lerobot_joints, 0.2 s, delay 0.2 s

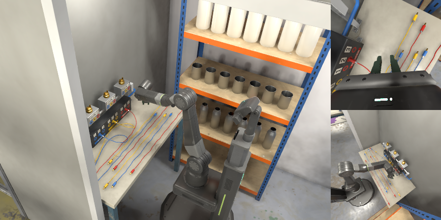R joints 10 27 77 -18 62 55, 579 -221 925, 20 -32 -93, -85 -52 0, 24. Torso joints 265. Base. Camera -249 1150 2256, 33 -68 -66, -88 -47 4
{"j1.pos": 10.4, "j2.pos": 27.2, "j3.pos": 77.2, "j4.pos": -18.2, "j5.pos": 61.8, "j6.pos": 54.7, "grip.pos": 22, "t1.pos": 265.0, "forward.pos": 0.0, "left.pos": 0.0, "turn_left.pos": 0.0}

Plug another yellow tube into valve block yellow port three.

{"j1.pos": 20.1, "j2.pos": 32.8, "j3.pos": 71.2, "j4.pos": -19.9, "j5.pos": 64.4, "j6.pos": 61.7, "grip.pos": 22, "t1.pos": 265.0, "forward.pos": 0.1, "left.pos": -0.1, "turn_left.pos": 0.0}
